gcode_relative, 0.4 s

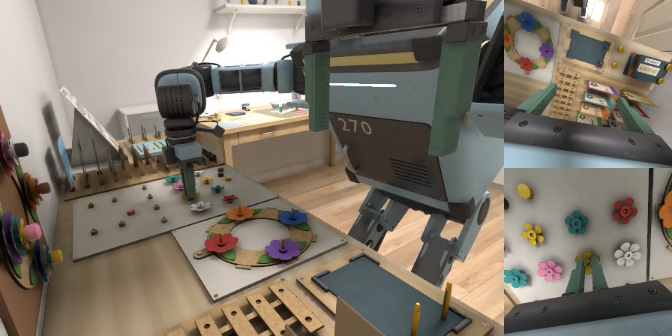R 490 -215 24, 0 0 -100, 7 100 0, 13. L 489 263 240, 0 0 -100, 0 100 0, 110. Base. Camera 713 424 298, -50 -80 -33, -83 55 -7

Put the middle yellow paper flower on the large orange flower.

T1 G91 G1 X-0.3 Y0.7 Z20.2 A0.0 B0.0 C0.0 S10.4
